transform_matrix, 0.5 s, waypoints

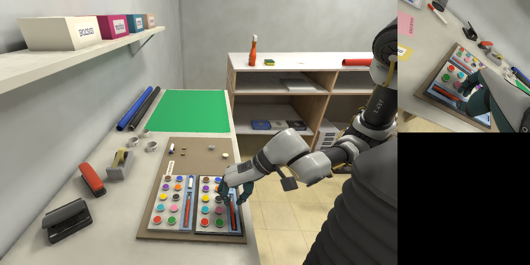R 273 -310 905, 5 -3 -100, 86 -51 6, 14, tips 15 32 125, 24 61 126, 6 61 125, -10 41 66, -22 39 59. Base. Camera 525 -3 1374, -36 -77 -52, -90 43 -1
matrix: 0.509 0.859 0.049 0.273 0.861 -0.508 -0.029 -0.310 0.000 0.057 -0.998 0.905; gripper: 0.014; thumb: 0.015 0.032 0.125; index: 0.024 0.061 0.126; middle: 0.006 0.061 0.125; ring: -0.010 0.041 0.066; little: -0.022 0.039 0.059
base: 0.000 0.000 0.000

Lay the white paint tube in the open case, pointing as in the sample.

matrix: 0.509 0.860 0.049 0.274 0.861 -0.508 -0.029 -0.310 0.000 0.057 -0.998 0.908; gripper: 0.018; thumb: 0.015 0.024 0.126; index: 0.023 0.072 0.127; middle: 0.006 0.054 0.118; little: -0.021 0.040 0.058
